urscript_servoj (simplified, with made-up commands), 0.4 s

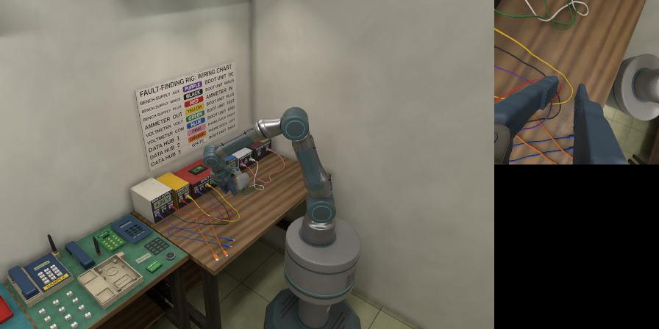R joints -33 13 108 -16 78 -60, 401 163 147, -11 -40 -91, -98 -13 18, 32. Torso joints 23. Base. Camera -512 1146 1087, 56 -66 -51, -77 -64 -1
servoj([-0.5811, 0.2355, 1.8796, -0.2796, 1.3609, -1.0542])
rq_move(165)
set_torso([0.023])
set_base([0.000, 0.000, 0.0000])

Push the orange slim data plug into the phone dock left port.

servoj([-0.9933, 0.2006, 1.9710, -0.4741, 1.2757, -1.1749])
set_base([0.000, 0.000, -0.0001])
